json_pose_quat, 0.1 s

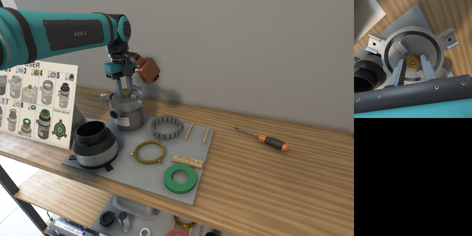R 818 10 155, 0 0 -100, 92 -39 0, 34. Base. Camera 257 -358 461, 80 23 -55, 28 -96 0
{"arm": {"position": [0.818, 0.010, 0.155], "rotation": [0.000, 0.835, 0.551, -0.002], "gripper": 0.034}, "base": [0.000, 0.000, 0.000]}

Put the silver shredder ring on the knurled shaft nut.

{"arm": {"position": [0.818, 0.011, 0.165], "rotation": [0.000, 0.836, 0.549, -0.001], "gripper": 0.042}}
